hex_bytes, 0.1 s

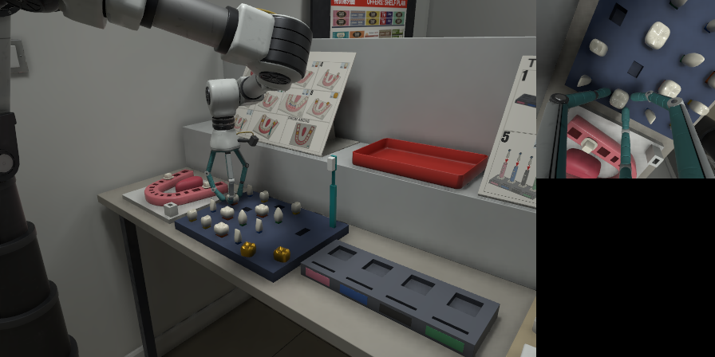R -124 443 1021, 0 100 0, -69 0 -72, 36, tips 0 -38 200, 15 9 200, -15 9 200. Base. Camera 466, -1 36 93, 100 3 0

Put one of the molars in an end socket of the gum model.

800800800800800800D81800800800800800800800800800800800800
